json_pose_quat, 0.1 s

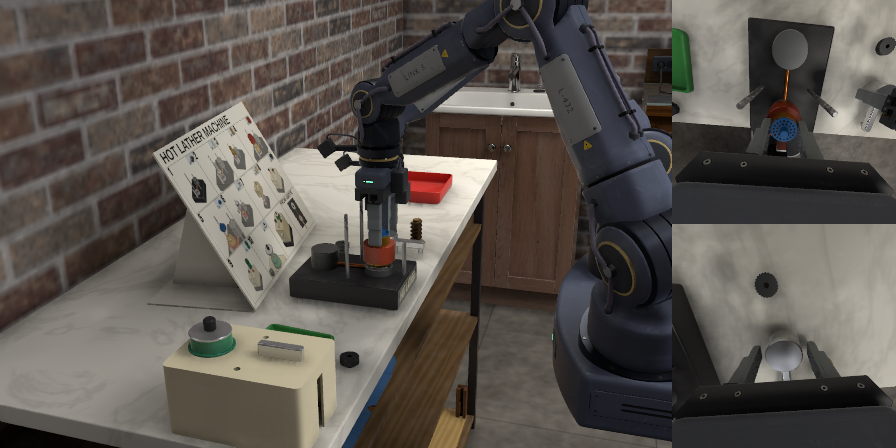R 512 -188 29, 0 0 -100, -1 -100 0, 63. L 471 -6 109, 0 0 -100, 0 -100 0, 35. Base. Camera 132 1123 555, 32 -88 -34, -94 -34 -3
{"right": {"position": [0.512, -0.188, 0.029], "rotation": [0.001, -1.000, 0.007, 0.000], "gripper": 0.063}, "left": {"position": [0.471, -0.006, 0.109], "rotation": [0.001, -1.000, 0.001, -0.001], "gripper": 0.035}, "base": [0.000, 0.000, 0.000]}

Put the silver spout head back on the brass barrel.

{"right": {"position": [0.513, -0.188, 0.026]}, "left": {"position": [0.471, -0.005, 0.102], "gripper": 0.000}, "base": [0.000, 0.000, 0.001]}
